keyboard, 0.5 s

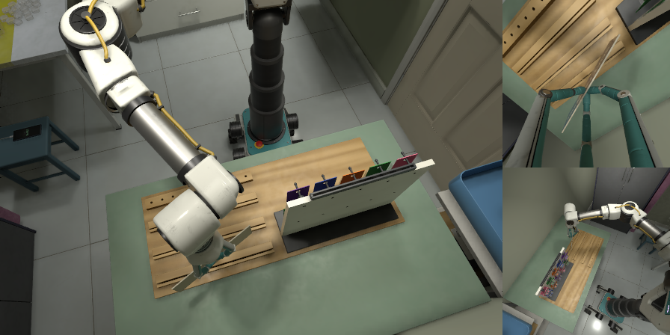R -117 735 125, 0 100 0, 61 0 -79, 0, tips 0 -7 200, 5 3 199, -4 3 198. Base. Camera 889, -3 90 44, 100 4 0

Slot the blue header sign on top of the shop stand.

> d31 r59 w12 q20 z8
